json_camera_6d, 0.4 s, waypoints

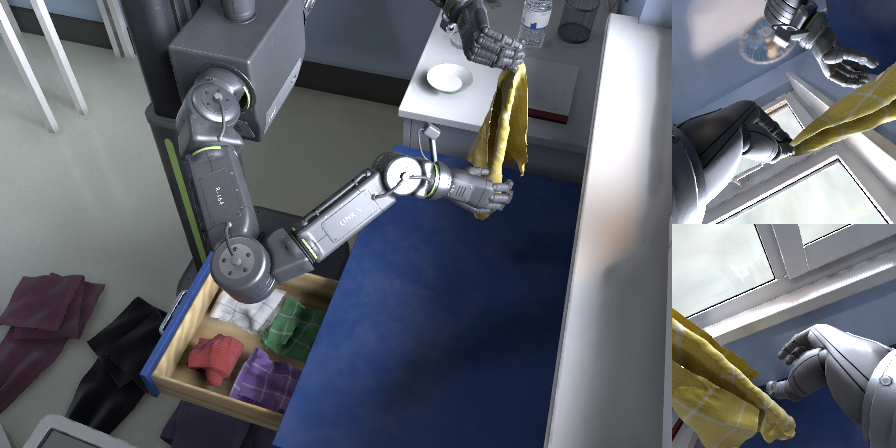R 282 -80 1168, 62 -20 76, 72 52 -46, 34, tips 13 16 105, 18 63 105, 3 63 105, -11 63 102, -23 64 92. L 286 -259 1070, 86 51 -6, 45 -69 56, 0, tips 12 -35 105, 16 -42 105, 2 -38 106, -10 -38 102, -23 -40 91. Base. Camera 1217, -3 -64 -77
{"right": {"position": [0.282, -0.080, 1.168], "rotation": [0.299, -0.832, -0.468, 0.725, 0.517, -0.456], "gripper": 0.034, "thumb": [0.013, 0.016, 0.105], "index": [0.018, 0.063, 0.105], "middle": [0.003, 0.063, 0.105], "ring": [-0.011, 0.063, 0.102], "little": [-0.023, 0.064, 0.092]}, "left": {"position": [0.286, -0.259, 1.070], "rotation": [-0.248, 0.506, 0.826, 0.452, -0.694, 0.560], "gripper": 0.000, "thumb": [0.012, -0.035, 0.105], "index": [0.016, -0.042, 0.105], "middle": [0.002, -0.038, 0.106], "ring": [-0.010, -0.038, 0.102], "little": [-0.023, -0.040, 0.091]}, "base": [0.000, 0.000, 0.000]}

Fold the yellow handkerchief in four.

{"right": {"position": [0.290, -0.080, 1.172], "rotation": [0.281, -0.843, -0.458, 0.760, 0.487, -0.431], "gripper": 0.034, "thumb": [0.013, 0.016, 0.105], "index": [0.018, 0.063, 0.105], "middle": [0.003, 0.063, 0.105], "ring": [-0.011, 0.063, 0.102], "little": [-0.023, 0.065, 0.092]}, "left": {"position": [0.286, -0.259, 1.070], "rotation": [-0.247, 0.506, 0.826, 0.452, -0.694, 0.560], "gripper": 0.000, "thumb": [0.015, -0.057, 0.095], "index": [0.016, -0.028, 0.099], "middle": [0.004, -0.032, 0.102], "ring": [-0.010, -0.039, 0.102], "little": [-0.023, -0.040, 0.091]}, "base": [0.000, 0.000, 0.000]}
